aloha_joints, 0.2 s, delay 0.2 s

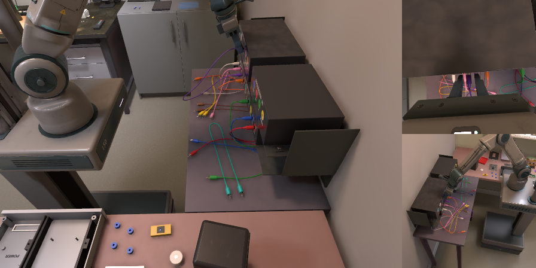R joints -24 34 14 97 -36 36 -119, 584 303 1026, 39 1 -92, 1 -100 0, 26. Torso joints 580. Base. Camera 477 -539 1427, -4 71 -70, 100 1 -4
[-0.426, 0.588, 0.241, 1.695, -0.623, 0.622, -2.082, 0.24, 0.580, 0.000, 0.000, 0.000]

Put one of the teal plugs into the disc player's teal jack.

[-0.390, 0.468, 0.247, 1.852, -0.619, 0.577, -2.076, 0.24, 0.580, 0.000, 0.000, 0.000]
